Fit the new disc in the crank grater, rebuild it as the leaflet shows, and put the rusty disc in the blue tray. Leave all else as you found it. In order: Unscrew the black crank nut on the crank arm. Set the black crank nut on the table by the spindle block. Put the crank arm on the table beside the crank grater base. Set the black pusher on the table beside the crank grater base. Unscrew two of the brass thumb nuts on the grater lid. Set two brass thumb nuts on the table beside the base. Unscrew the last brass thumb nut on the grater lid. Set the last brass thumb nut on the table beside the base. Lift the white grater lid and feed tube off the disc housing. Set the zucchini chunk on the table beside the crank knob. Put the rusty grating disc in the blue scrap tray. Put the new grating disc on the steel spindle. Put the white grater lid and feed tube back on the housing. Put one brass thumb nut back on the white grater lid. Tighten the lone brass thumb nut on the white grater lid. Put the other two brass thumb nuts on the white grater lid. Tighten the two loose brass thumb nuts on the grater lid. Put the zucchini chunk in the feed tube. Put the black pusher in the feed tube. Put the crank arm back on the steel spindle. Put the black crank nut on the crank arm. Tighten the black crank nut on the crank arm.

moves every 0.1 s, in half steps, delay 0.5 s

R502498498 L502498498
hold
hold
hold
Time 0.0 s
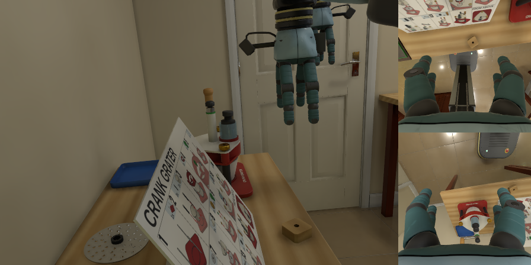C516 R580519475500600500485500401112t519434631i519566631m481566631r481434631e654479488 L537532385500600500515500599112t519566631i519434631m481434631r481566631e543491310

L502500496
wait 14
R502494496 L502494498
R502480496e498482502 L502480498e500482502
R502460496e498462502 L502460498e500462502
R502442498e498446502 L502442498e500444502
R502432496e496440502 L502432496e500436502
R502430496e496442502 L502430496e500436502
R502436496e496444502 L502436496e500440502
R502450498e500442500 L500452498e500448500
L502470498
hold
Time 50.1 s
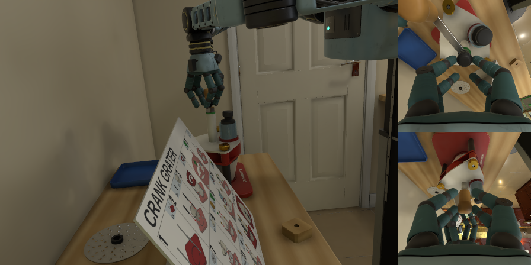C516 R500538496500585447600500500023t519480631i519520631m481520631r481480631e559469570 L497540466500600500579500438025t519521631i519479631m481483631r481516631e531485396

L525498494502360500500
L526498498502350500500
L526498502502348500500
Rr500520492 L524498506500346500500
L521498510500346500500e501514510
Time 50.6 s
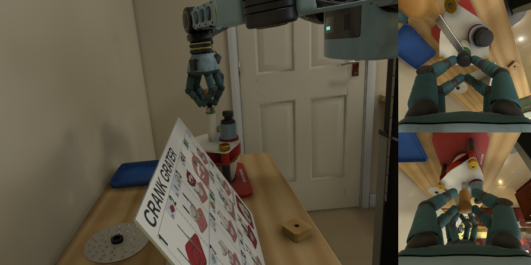C516 R500538496500585447600500500023t519480631i519520631m481520631r481480631e559469570 L498540465500600500589500454020t519517631i519481631m481494627r481506627e531486395

L519498513500346500500
L515498517500346500500
L511498519500344500500
L507498521500344500500
L501498520500344500500
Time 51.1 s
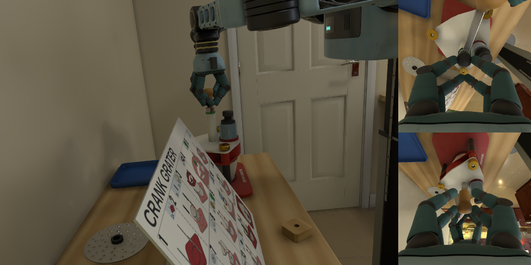C516 R501538496500585447600500500023t519480631i519520631m481520631r481480631e559469570 L503540466499600500586501550020t519517631i519481631m481494627r481506627e531487394

Rm500480492 L497498520500346500500
L493498518500346502500
L489498515500346502500
L485498513500346502500
L481498509500346500500
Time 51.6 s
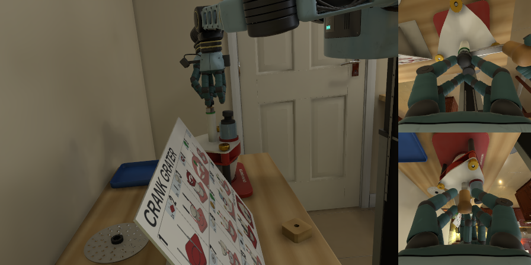C516 R500538496500585447600500500023t519480631i519520631m481520631r481480631e559469570 L505540470500600499499501600020t519518631i519481631m481494627r481506627e531489398

L480498505500346500500
L478498498500346500500
L478498494500346500500e503514514
L481498489500346500500
L483498485500346500500
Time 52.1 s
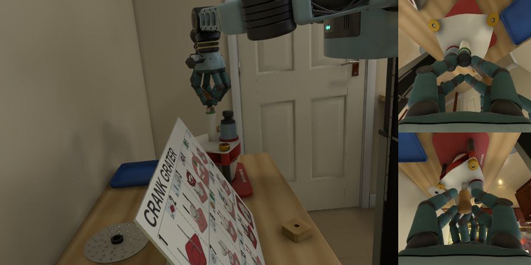C516 R500538496500585447600500500023t519480631i519520631m481520631r481480631e559469570 L503540474500600500413500550020t519517631i519481631m481494627r481506627e532490403

L485500481500346502500
L490498477500346500500
L494498475500346500500
L498498478500370500500
L499500484500414500500
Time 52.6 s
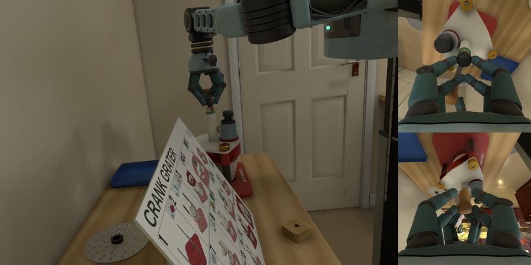C516 R500538496500585447600500500023t519480631i519520631m481520631r481480631e559469570 L498540474501600500414501450020t519517631i519481631m481494627r481506627e532492405

hold
L502498496
hold
hold
hold
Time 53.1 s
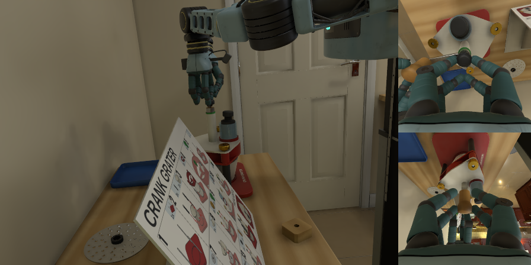C516 R500538496500585447600500500023t519480631i519520631m481520631r481480631e559469570 L496540470500600501495501400020t519517631i519481631m481494627r481506627e532494402

L502496498
L502492498
L502488498
L502486498
hold
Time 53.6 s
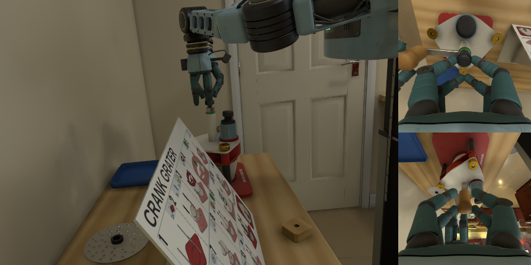C516 R500538496500585447600500500023t519480631i519520631m481520631r481480631e559469570 L496540469500600500507500400020t519517631i519481631m481494627r481506627e532494402

hold
hold
hold
Rt500491500i500509500m500489494r500511494
Rm500491494r500509495
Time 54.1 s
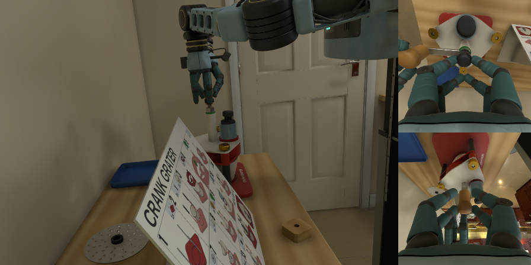C516 R500538496500585447600500500023t519480631i519520631m481520631r481480631e559469570 L495538469500600500506500400020t519517631i519481631m481494627r481506627e532493402

Rm500492495r500508495
Rm500494496r500507497
Rt500499500m500495497r500505497 L504498498
Ri500501500m500497498r500503498
Rm500498499r500502499
Rm500499500r500501500
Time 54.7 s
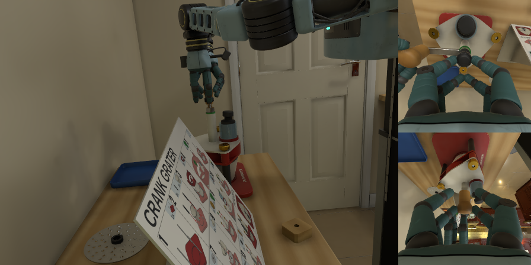C516 R500538496500585447600500500039t519472631i519527631m481521629r481479630e559469570 L495538469500600501506500400020t519517631i519481631m481494627r481506627e532493402

Rm500501501r500499501
Rm500503502r500497501
Rm500504502r500496501
Rm500505502r500494502
Rm500505502
Rm500504501r500496501
R502496500t500501500i500499500m500499500r500501500 L502496496
R501482508t500505499i500493499m500492499r500507499 L504480496500504500500
R503464516t500501500i500499500m500499500r500501500 L509464491500510500500
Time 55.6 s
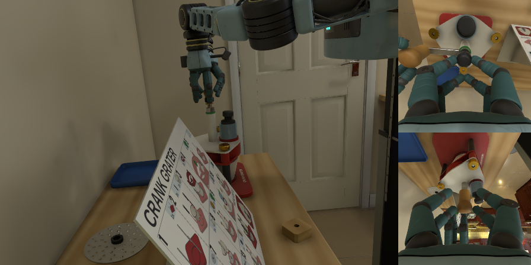C516 R500538496500585447600500500041t519471631i519529631m481525630r481475630e559469570 L496538469500600500506500400020t519517631i519481631m481494627r481506627e532493402

R503446514506500500500t500506498i500491498m500492498r500508498 L522462473500520500500
R504438498514500499500t500500501i500501500m500502500r500498500 L538476451500532500500
R503436456528500500500t500499500i500501500 L558508422500546500500
R502446412538500499500t500498501i500503501m500504501r500496501 L573540399500558500500
R500470382546500499500e412418390 L582568387500568500500
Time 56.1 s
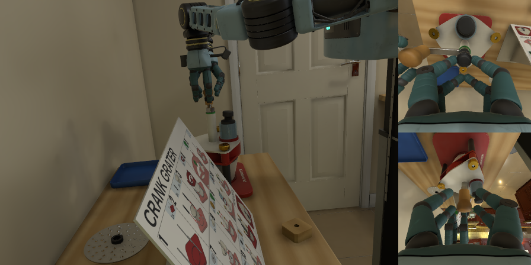C516 R500536497500585447600500500035t519474631i519526631m481524631r481476631e560469571 L496536469500600500505500400020t519517631i519481631m481494627r481506627e532492402

R501500372548500499500e407424365 L584586386500572500500
R501534394544500501500 L584598392498574498500
R503560424538500501500 L581606397498574498500
R505566458526500502500 L579612403498574498500
R503558480516500501500 L575616409498572500500
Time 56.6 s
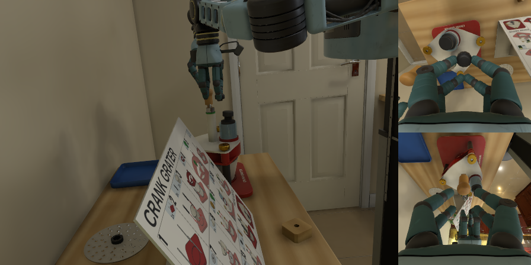C516 R500525489500593463600499500035t519474631i519526631m481525631r481474631e553459562 L506538455499600501475500403020t519517631i519481631m481494627r481506627e534496384

R504538494 L570622415498572500500
L566626420498572500500
R502506500 L559634428498572498500
L551638437500572498500
L537636453500566500500
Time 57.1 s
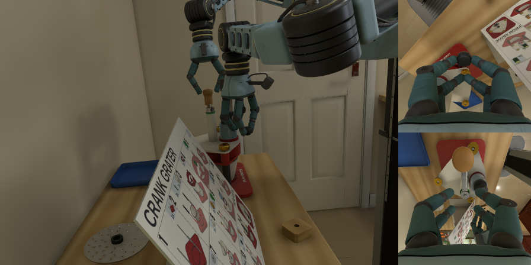C516 R500535474501599487600499500036t519474631i519526631m481526631r481474631e541453541 L521559435499600501431500427020t519517631i519481631m481494627r481506627e545504362

L526624468500556500500
L515600483500538502500
L509574493
L504548498
L504530500
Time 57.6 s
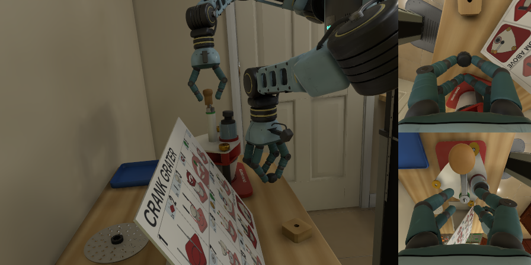C516 R500537474500599488600500500036t519474631i519526631m481526631r481474631e540454540 L532585421500600501405501468020t519517631i519481631m481494627r481506627e556510352

hold
hold
hold
hold
hold
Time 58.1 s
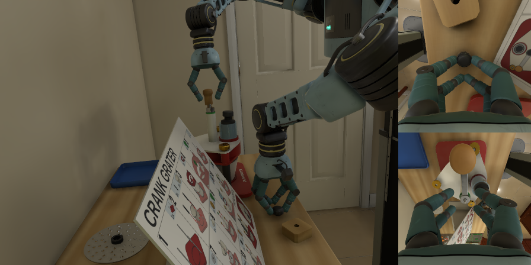C516 R500537474500599488600500500036t519474631i519526631m481526631r481474631e540454540 L533600419500600500401500484020t519517631i519481631m481494627r481506627e558514353

hold
R502500502
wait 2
R502514504500496502500 Lt500493498i500510497m500503499r500497499
R502528504500494502500 Lt499500500i500501500m500500501r500501500
R502540504 Lt500502500i500498500m500498500r500502500
R504540502500496500500 Lt500504500i500496500m500496500r500504500
R502534502 Lt500509500i500491500m500488502r500513502
R502526500 Lt500509500i500491500m500485503r500515503
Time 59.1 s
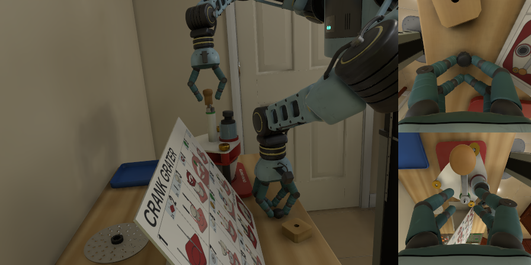C516 R500538475500599488600500500036t519474631i519526631m481526631r481474631e540454541 L533601419500600500401500484021t519517631i519481631m481493627r481506627e558515353

L502500500t500505500i500497500m500486503r500514503
R504508500 Lt500501500m500491502r500509502
L502498500m500494501r500506501
L502496500
hold
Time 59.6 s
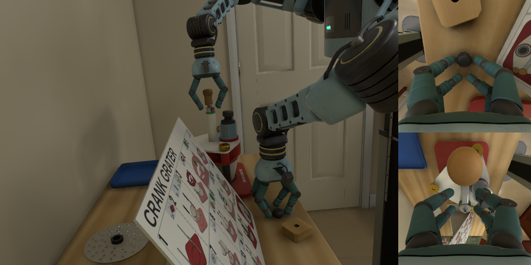C516 R500545475500599488600500503036t519474631i519526631m481526631r481474631e538457540 L533601419500600500401500484038t519526631i519472631m481483629r481517629e558515353

hold
hold
hold
hold
L502498502
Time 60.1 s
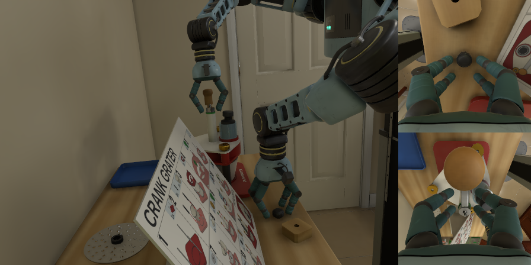C516 R500546475500599488600500503036t519474631i519526631m481526631r481474631e538458540 L533601419500600500401500484039t519527631i519472631m481474631r481526631e558515353

hold
L502498504
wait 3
Rt500506500i500495500m500495500r500505500 L502500500
hold
Rt500506500i500495500m500495500r500505500
Rt500506500i500495500m500495500r500505500
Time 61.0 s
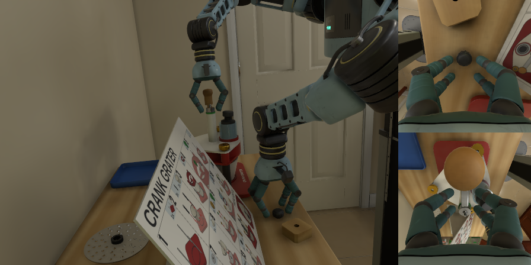C516 R500546475500599488600500503036t519474631i519526631m481526631r481474631e538458540 L533601420500600500401500484039t519527631i519472631m481473631r481526631e558515354

Rt500506500i500495500m500495500r500505500
Rt500506500i500495500m500495500r500505500
Rt500506500i500495500m500500499r500505500
Rt500506500i500495500r500499500
Rt500500499i500495500r500499500
Rt500504498i500494498m500493498r500507498
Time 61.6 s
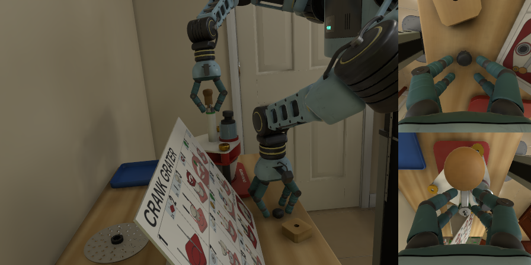C516 R500546475500599488600500503021t519483631i519520631m481519631r481481631e538458540 L533601420500600501401500484039t519527631i519472631m481473631r481526631e558515354

Rt500512495i500484493m500482494r500519493
Rt500519491i500475487m500473489r500528487
R502498500t500520490i500473485m500472487r500529485
hold
hold
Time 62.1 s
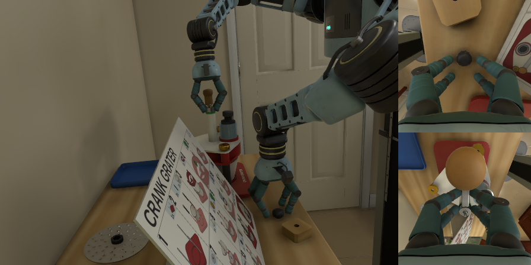C516 R500546475500599488600500503011t519487632i519514632m481520631r481482631e538458540 L533601420500600500401500484039t519527631i519472631m481473631r481526631e558515354

Rt500518491
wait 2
R502488500
R502478500
R502462500
R506448500
R518440501502500500500
R538440503e523462512
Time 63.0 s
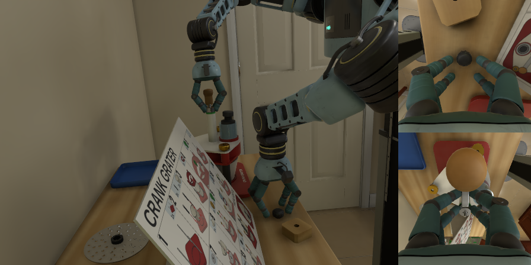C516 R500546475500599488600500503008t518489631i519513631m481517631r481484631e538458540 L533601420500600500401500484039t519527631i519472631m481473631r481526631e558515354

R574460503504500500500
R608486506504500500500
R626524507
R630558507504500498500e507500513
R616590506504500498500e486530503
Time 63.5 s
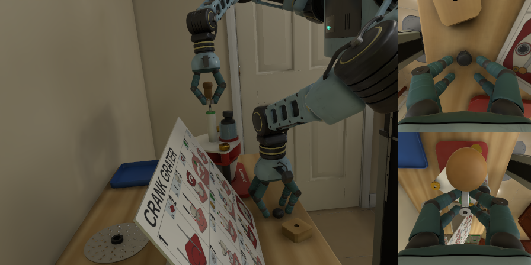C516 R501538475500599488600500503008t518489631i519513631m481517631r481485631e541454542 L533601420500600501401500484039t519527631i519472631m481473631r481526631e558515354

R600612505506500498500i500473484e468562500
R582626504e458592497
R568634503504502498500e456614495
R556640502504502498500e460632493
R544644501504502500500e469638490
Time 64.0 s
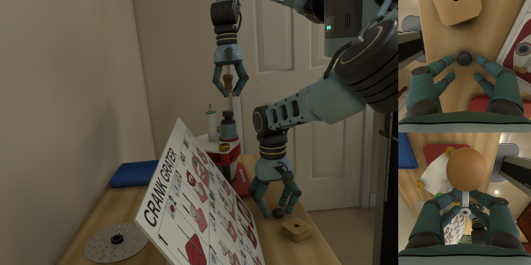C516 R521540476499600490600501502008t518489631i519513631m481517631r481485631e544450545 L534601420500600501401500484039t519527631i519472631m481473631r481526631e558515354

R532648502504500500500e481646491 Le500500500
R524648502504500502500e491638481
R516640501504500502500e503630486
R510626501504500502500e507610480
R506600502e509582485
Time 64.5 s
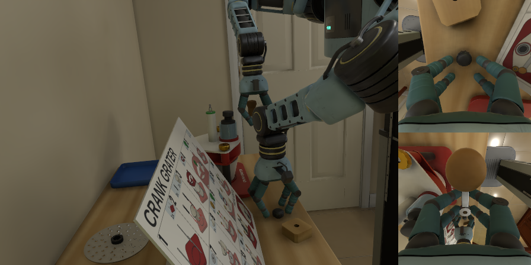C516 R536565477500600494600500502008t518489631i519513631m481517631r481485631e536471544 L533601420500600500401500484039t519527631i519472631m481473631r481526631e558515354

R504574502e513564491
R502546502e514548499
R502528502e514536505
R500514502
hold
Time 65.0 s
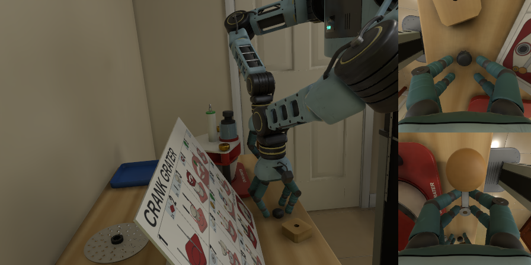C516 R539593477500600496600500502008t518489631i519513631m481517631r481485631e536495541 L533601420500600500401500484039t519527631i519472631m481473631r481526631e558515354

hold
hold
hold
R502498500
hold
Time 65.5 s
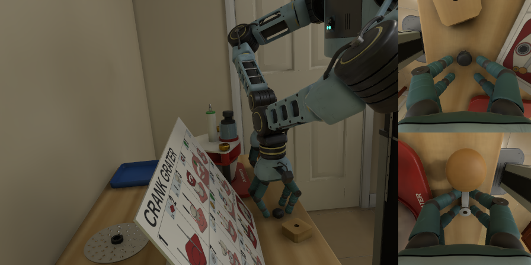C516 R539601477500600497600500502008t518489631i519513631m481517631r481485631e538502541 L533601420500600501401500484039t519527631i519472631m481473631r481526631e558515354

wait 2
R502500500t500511495i500483492m500483493r500518492
Rt500502499i500497499m500497499r500503499
Rt500498500i500502500m500502500r500498500
Rt500496500i500504500m500503500r500496500
Rt500490500i500508500m500507500r500493500
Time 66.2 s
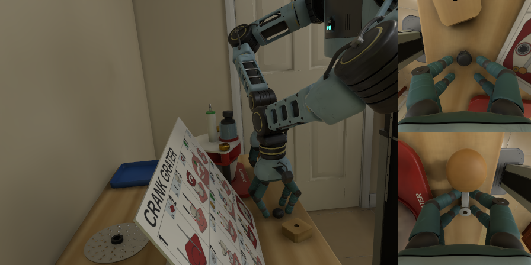C516 R539601477499600497600501502008t518489631i519514631m481518631r481484631e538502541 L533601420500600500401500484039t519527631i519472631m481473631r481526631e558515354

Rt500485500i500513500m500511500r500489500
Rt500485500i500514500m500507500r500494500
Rt500489500i500512500m500501500
Rt500497500i500508500
Rt500502500i500498500m500496499r500505499
Rt500512498i500482497m500485496r500516495
Rt500518495i500471491m500476491r500526490
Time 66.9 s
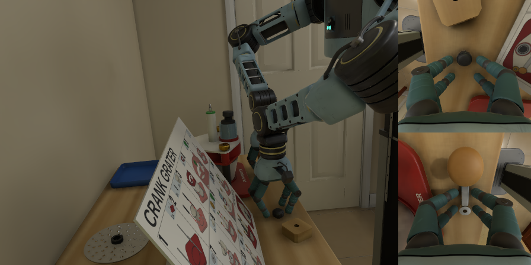C516 R539601477500600497600501502031t518476631i519523630m481527631r481475631e538502541 L533601419500600500401500484039t519527631i519472631m481473631r481526631e558515354

Rt500500501i500500501m500504501r500495501
Rm500509503r500488503
Ri500516505m500511503r500487503
Ri500507502m500505501r500494501
Rt500498500m500501500r500499500
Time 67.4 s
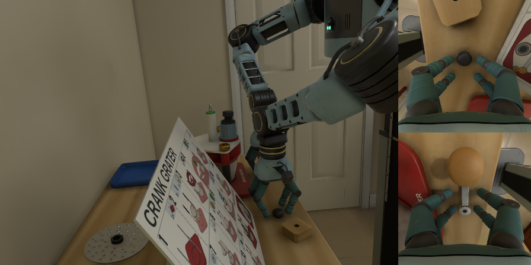C516 R539601477500600497600501502028t518477630i519521629m481519629r481483629e538502541 L533601420500600501401500484039t519527631i519472631m481473631r481526631e558515354

Ri500503500
hold
Rr500501500
hold
Ri500503501
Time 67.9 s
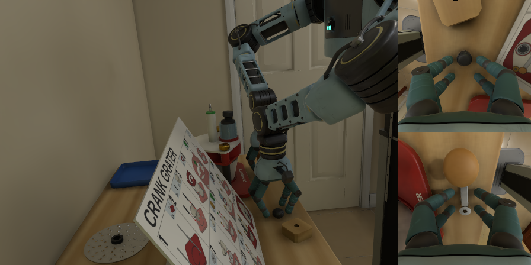C516 R539601477500600497600500502034t518474631i519524631m481527631r481473631e538502541 L533601419500600501401500484039t519527631i519472631m481473631r481526631e558515354

Rt500501500
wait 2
R502482502 L502480500t500503500i500497500m500496500r500504500
R502462504 L502458500500502500500
R505432508500502500500i500501500 L500428504500516500500t500502500i500498500m500497500
R511408515i500499500 L499408508498534500500
R524394536502500500500e514434557 L492386524498558500500
R534392559i500498500e529426574 L489374539498574500500
R532404588 L484368557498586500500
R522420610502500498500e586446614 L479370573498590500500
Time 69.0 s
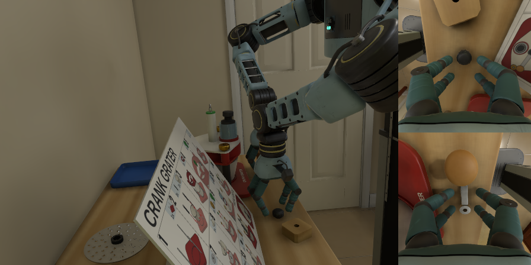C516 R539598477500600497600500502037t518474631i519528632m481527631r481474631e538500543 L533597420500600501401500485043t519530631i519470631m481471631r481529631e558513352

R497444624e610468616 L476374585498592500500
R471462628504500498500e619482607 L473380592500592498500
R443480626e611496582 L471388600500592498500
R422492617e584494556 L469394604500592498500
R411500600 L466400608500592500500
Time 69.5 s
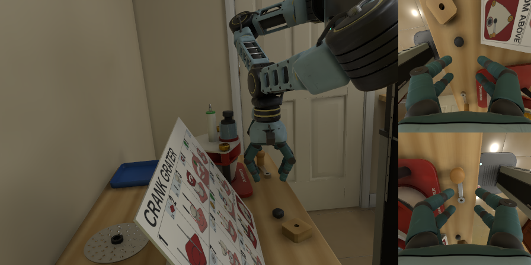C516 R544579487499600497600501502036t518474631i519526632m481527631r481474631e545487558 L531575426499600500403499526043t519530631i519470631m481470631r481530631e550504354

R408504584504500500500 L464406612500592500500
R422504561 L466418612500588500500
R441502540 L468430608502582500500
R467500520 L473454592502568502500
L479480573502554502500
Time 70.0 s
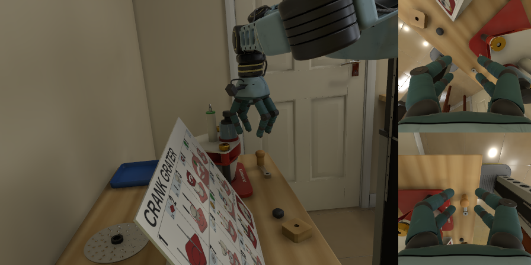C516 R535573511500600498600500502035t518474631i519526632m481527631r481474631e565484575 L525552445500600500437500578043t519530631i519470631m481470631r481530631e537495371

L487506545502534502500
L494522522
R502500498 L500522506
hold
hold
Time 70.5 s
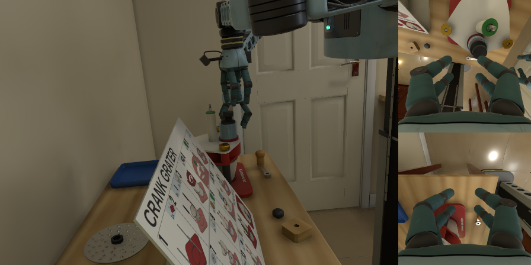C516 R522574522501600500600499502035t518474631i519526632m481527631r481474631e565484574 L518538466500600499488501599043t519530631i519470631m481470631r481530631e531487392

hold
hold
hold
hold
R502498496 L502500494
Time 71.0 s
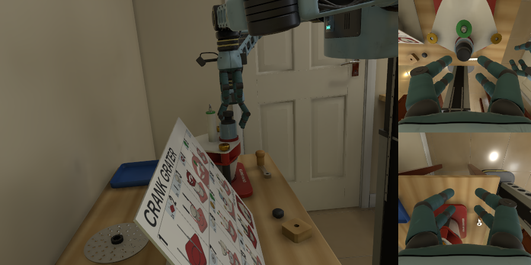C516 R521574522500600500600500502035t518474631i519526632m481527631r481474631e565484574 L517541470500600500499500600043t519530631i519470631m481470631r481530631e531488395

hold
R502498496
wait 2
L504514494
L507528492502502500500
L507540492
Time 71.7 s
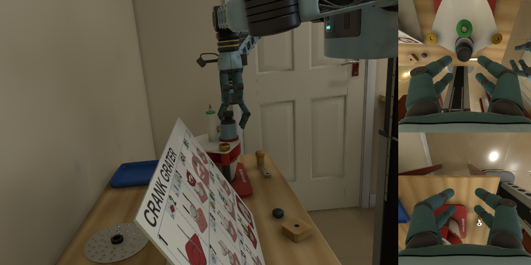C516 R522574521500600500600500502035t518474631i519526632m481527631r481474631e565484574 L517541470500600500499500600043t519530631i519470631m481470631r481530631e531489395

L504540494
L504534498
R502498498 L504526498500500500500
hold
L502508498
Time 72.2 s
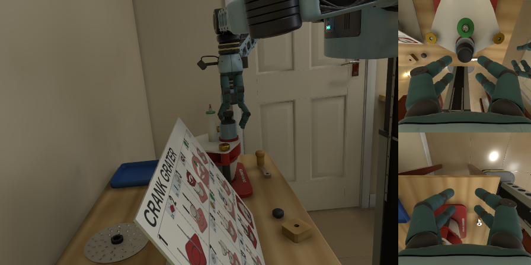C516 R522574521500600500600500502035t518474631i519526632m481527631r481474631e565484574 L517544469500600500500500600043t519530631i519470631m481470631r481530631e531490394

L502502498
hold
hold
Lt500494500i500506500m500506501r500495501
Lt500488500i500512500m500512501r500489501
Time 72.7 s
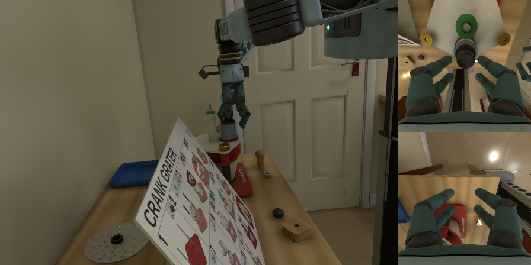C516 R522574521500600500600500502035t518474631i519526632m481527631r481474631e565484574 L517550469500600500500500600043t519530631i519470631m481470631r481530631e532492394

Lt500488500i500512500m500512500r500488500
Lt500498499i500504499m500503499r500497499
Lt500497498i500507498m500504498r500496498
Lt500493496i500512495m500508496r500492496
hold
Lt500491498i500514496m500509498r500491498
Lm500505499r500495499
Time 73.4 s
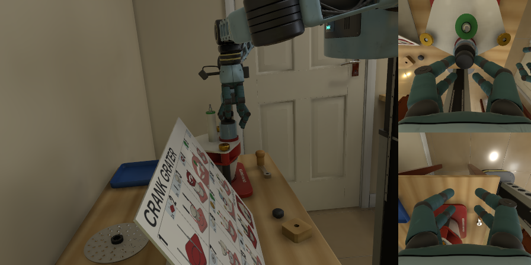C516 R522574521500600500600500502035t518474631i519526632m481527631r481474631e565484574 L517550469500600500500500600028t519522632i519477632m481480631r481520631e532492394

hold
hold
hold
R497480492500522500500t500497500i500503500m500502500r500497500 L502482498
R491462483500546500500 L504464496500502500500
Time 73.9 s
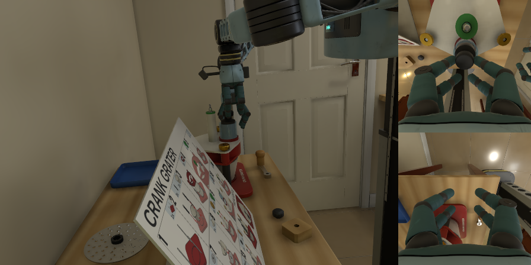C516 R522574521500600500600500502035t518474631i519526632m481527631r481474631e565484574 L517550469500600500500500600027t519521630i519479631m481489628r481512628e532492394

R480446467500574500500t500497500m500502500 L511446489500512500500
R471438454500592500500e463482479 L520444477500526500500
R464438441500602500500 L543468455500550500500
R458440435500606500500 L563502432500570500500
R455444431500608500500 L576548421500588500500
R453448427500610500500 L578588421498600500500
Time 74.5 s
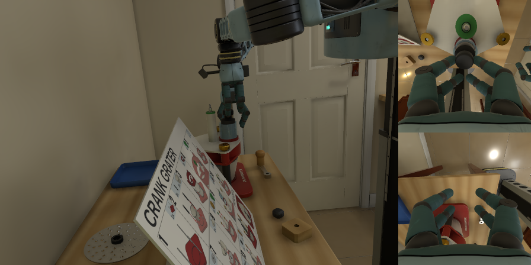C516 R521572521500600500600500493039t518472631i519528632m481528631r481472631e564484574 L517548469500600500500500600027t519521631i519478631m481491627r481510627e532492394

R451454424500610500500e438484446 L569620433498606498500
R451464424500610500500e436486437 L558640446498608498500
R453480429500604500500 L543650459498608498500
R458496437500594502500 L532654470500606500500
R473516456500568502500 L521644481500598500500
